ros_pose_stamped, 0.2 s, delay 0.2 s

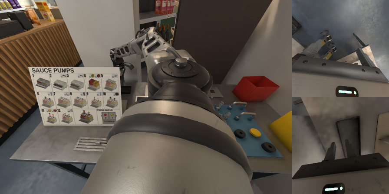R 388 -628 808, -1 1 -100, -24 97 1, 30. L 400 250 1161, 0 0 -100, 84 -54 0, 110. Base. Head -74 45. Camera 62 -79 1272, 19 -69 -70, -96 -27 0
right_pose: {position: {x: 0.3883, y: -0.6275, z: 0.8080}, orientation: {x: 0.122, y: -0.993, z: -0.003, w: 0.005}}
right_gripper: {position: 0.0300}
left_pose: {position: {x: 0.4001, y: 0.2505, z: 1.1609}, orientation: {x: -0.877, y: -0.481, z: 0.000, w: 0.001}}
left_gripper: {position: 0.1100}
base: {forward: 0.0000, left: 0.0000, turn_left: 0.000}
head: {pan: -1.299, tilt: 0.779}

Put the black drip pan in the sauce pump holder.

right_pose: {position: {x: 0.3893, y: -0.6274, z: 0.7802}, orientation: {x: 0.122, y: -0.993, z: -0.002, w: 0.004}}
left_pose: {position: {x: 0.4001, y: 0.2506, z: 1.1609}, orientation: {x: -0.877, y: -0.481, z: 0.000, w: 0.001}}
